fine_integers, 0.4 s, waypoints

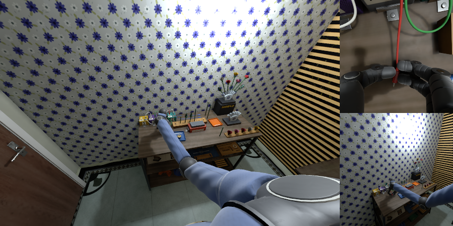R 925 -257 15, 9 -3 -100, -38 -93 -1, 2, tips 0 -13 157, 15 10 159, -15 13 159. Base. Head -20 38. Camera 140 -35 900, 73 -27 -62, -34 -94 0
92503,-25673,1547,30708,-5988,1403,192,0,-1294,15742,1517,1046,15950,-1517,1252,15923,0,0,0,-3516,6665

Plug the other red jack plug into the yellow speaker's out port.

96287,-21917,6484,29137,-5826,7879,0,0,718,14287,1517,-802,14776,-1517,-502,14850,30,9,-3,-3510,6666
